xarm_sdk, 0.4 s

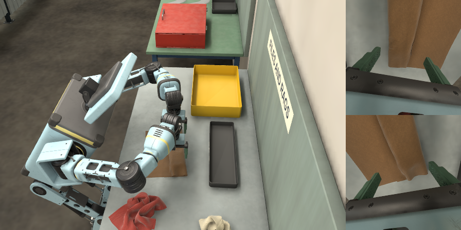R 523 -84 79, 1 -1 -100, 100 1 1, 110. L 514 81 83, -1 0 -100, -100 -1 1, 100. Base. Camera 650 -1172 1276, -8 75 -65, 100 9 -3
right.set_servo_cartesian([523.3, -83.7, 78.7, 179.5, 0.5, 90.7])
right.set_gripper_position(849)
left.set_servo_cartesian([513.8, 80.7, 83.2, 179.7, 0.1, -89.6])
left.set_gripper_position(770)
base.move(0.0, 0.0, 0.0)

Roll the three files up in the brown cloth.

right.set_servo_cartesian([542.0, -74.9, 45.1, 179.6, 0.5, 97.4])
left.set_servo_cartesian([522.5, 83.4, 42.8, 179.5, 0.2, -82.8])
left.set_gripper_position(832)
base.move(-0.1, 0.1, 0.0)
